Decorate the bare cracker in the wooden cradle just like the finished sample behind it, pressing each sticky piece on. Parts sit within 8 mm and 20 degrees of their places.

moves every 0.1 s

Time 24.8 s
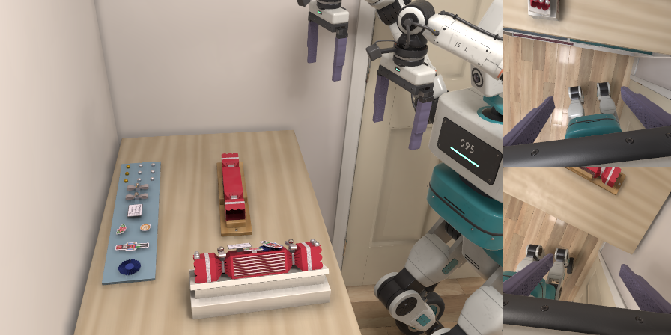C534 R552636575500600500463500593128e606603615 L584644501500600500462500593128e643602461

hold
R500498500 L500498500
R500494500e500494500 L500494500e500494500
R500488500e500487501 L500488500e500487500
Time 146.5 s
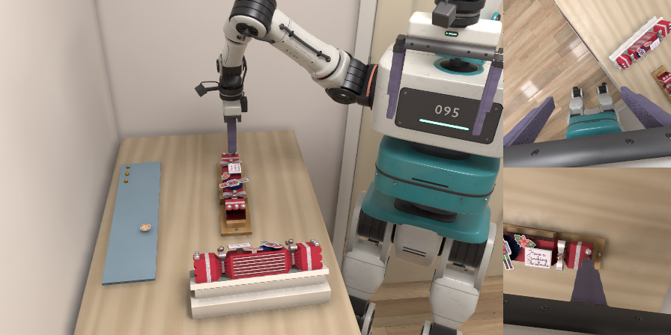C534 R487695567500600500491500600000e502577513 L577602436500600500410500543128e647559446

R496505499
R499504500
R500503500
hold
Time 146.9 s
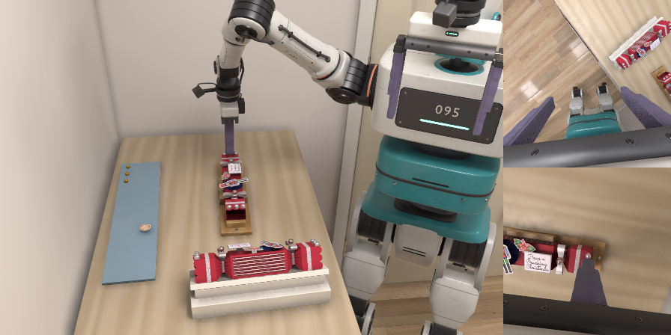C534 R486696567500600500491500600000e502578513 L578602436500600500410500543128e648559446

hold
R500500500
R499497500
R492497499
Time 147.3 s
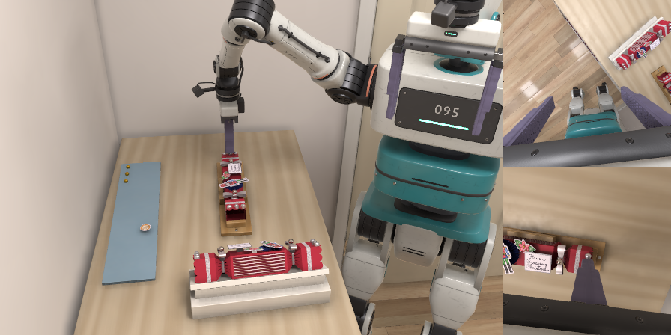C534 R486695567500600500491500600000e502578513 L577602436500600500410500543128e647559446

R485498498
R489502499
R496505500
R499504500
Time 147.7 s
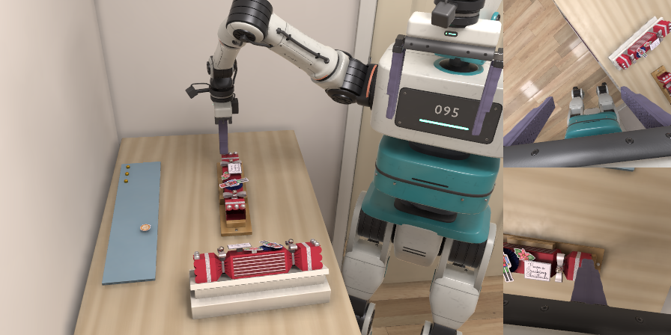C534 R482696566500600500491500600000e501580512 L577602436500600500410500543128e647559446

R500503500
hold
hold
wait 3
R500495500
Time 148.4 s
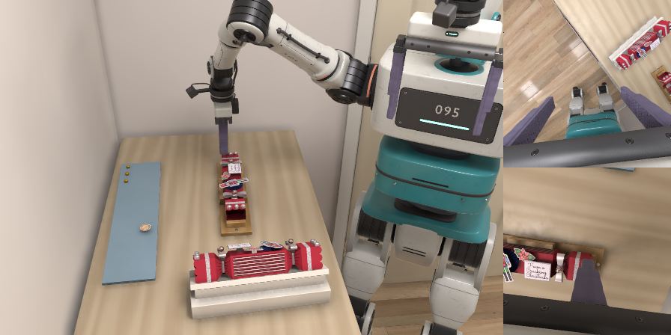C534 R482696566500600500491500600000e501580513 L578602436500600500410500543128e648559446

R500486500
R500472500e513489490
R501460499500500500540e518486486
R503451499500500500540e521486483
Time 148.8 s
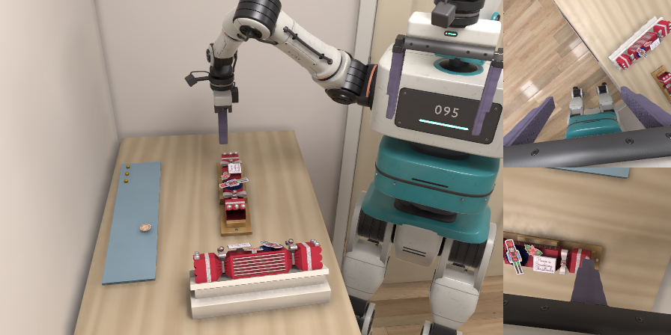C534 R482685566500600500491500600000e506576508 L577602436500600500410500543128e647559446

R504447499500500500540e522487483
R504452498500500500540e520489486
R505461498500500499540e516491490
R504472498500500499540
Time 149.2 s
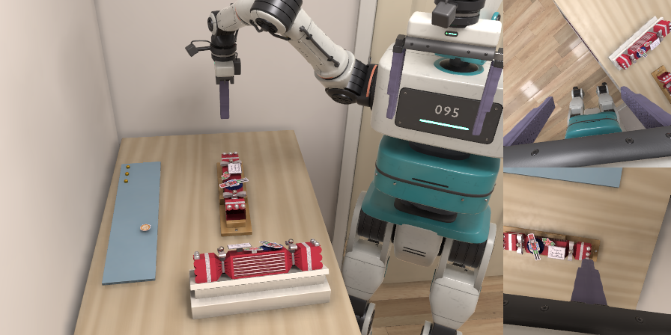C534 R484664565500600500491500600000e515570502 L577602436500600500410500543128e647559446

R502482499500500500540
R501492500500500500540
R500498500499500499540
R500500500499500499532
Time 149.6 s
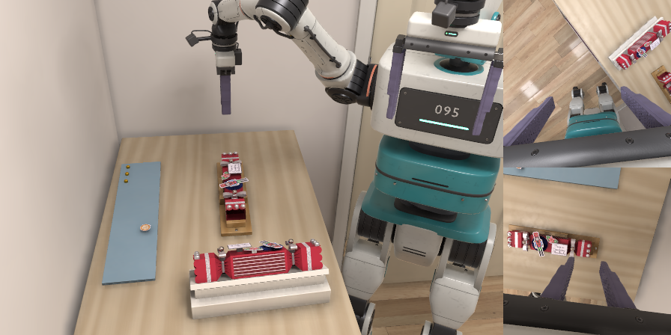C534 R484659565500600500491500600057e517570501 L577602436500600500410500543128e647559446

R500500500500500500500
hold
hold
hold
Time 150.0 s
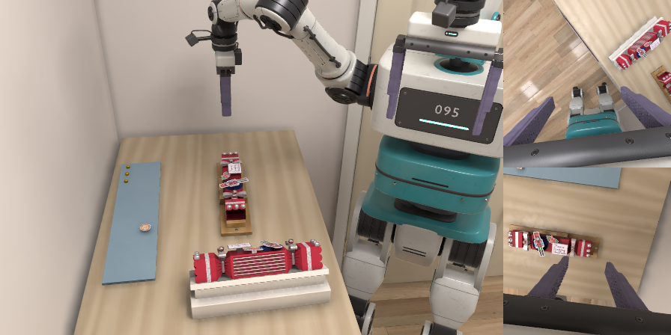C534 R484659565500600500491500600070e517569501 L577602436500600500410500543128e648559446

hold
hold
hold
hold
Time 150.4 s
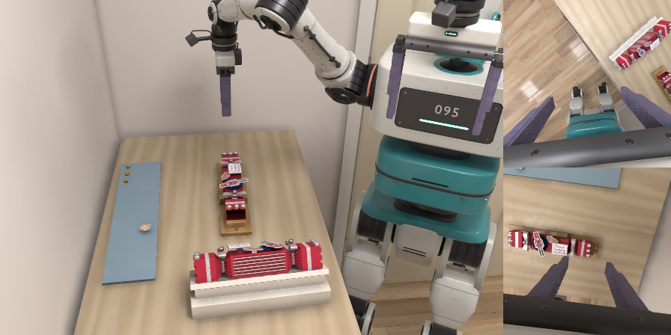C534 R484659565500600500491500600070e517570501 L577602436500600500410500543128e648559446

hold
hold
hold
hold
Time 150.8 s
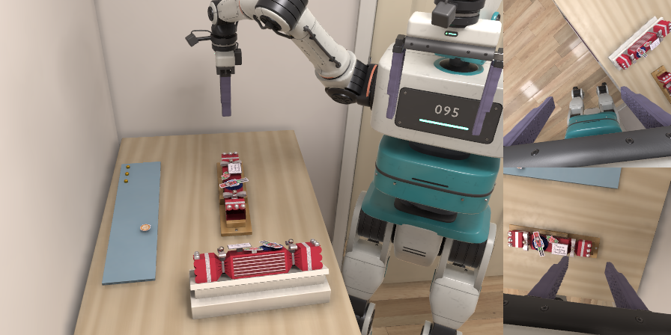C534 R484659565500600500491500600070e517570501 L577602436500600500410500543128e647559446

done
